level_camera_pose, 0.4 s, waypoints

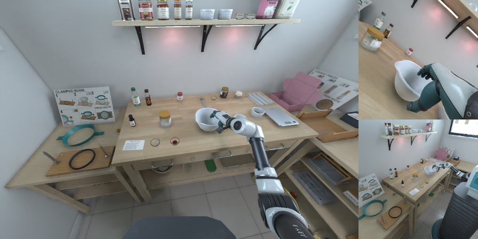R 224 519 551, -12 90 41, -27 -43 86, 82, tips 15 -1 124, 21 95 125, 4 96 125, -12 96 122, -28 98 106. Base. Head 0 41. Camera 720, 0 66 75, 100 0 0
R556630388488590541473457586082t500500500i500500500m500500500r500500500l500500500 B500500500 E500500

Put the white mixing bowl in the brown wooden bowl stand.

R555638389488590541473457586066t500508500i500491500m500492500r500492500l501484503
